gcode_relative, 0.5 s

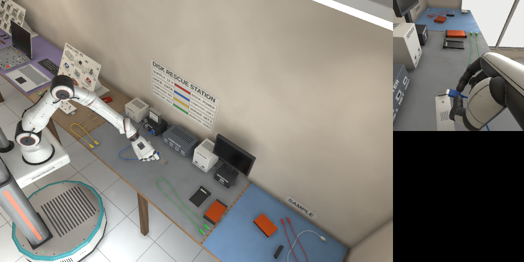R 611 -383 89, 48 -8 -88, -21 -98 -3, 1, tips 24 51 154, 27 83 157, 9 64 89, -15 61 79, -31 59 72. Base. Camera -83 -1258 1550, 52 44 -73, 72 -69 11

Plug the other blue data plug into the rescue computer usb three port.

G91 G1 X46.4 Y19.4 Z-25.0 A-1.4 B-1.4 C16.6 S0.0
M100 (thumb) 1.8 0.5 0.8
